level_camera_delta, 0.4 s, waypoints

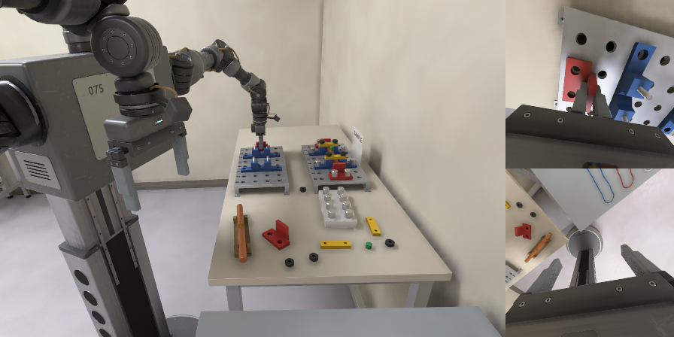R -165 221 421, 0 100 0, -42 0 -91, 110. L 11 541 1380, 0 100 0, -3 0 -100, 12. Camera 611, -3 43 90, 100 6 0

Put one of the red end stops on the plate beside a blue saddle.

R500500500 L500501499500500500515
